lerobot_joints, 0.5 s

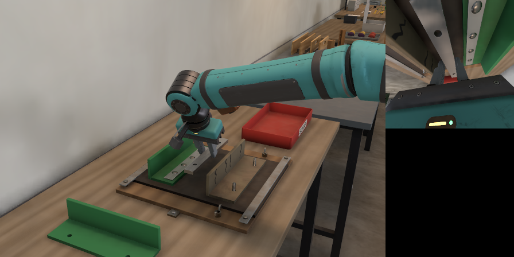R joints 1 0 107 -31 72 92, 658 -121 920, 5 -49 -87, 99 11 -1, 25. Camera 149 714 1402, 51 -76 -39, -83 -56 1
{"j1.pos": 1.1, "j2.pos": 0.1, "j3.pos": 106.9, "j4.pos": -31.0, "j5.pos": 71.9, "j6.pos": 92.1, "grip.pos": 23}

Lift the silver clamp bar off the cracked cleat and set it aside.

{"j1.pos": 1.1, "j2.pos": 1.4, "j3.pos": 110.1, "j4.pos": -31.9, "j5.pos": 67.9, "j6.pos": 94.6, "grip.pos": 0}
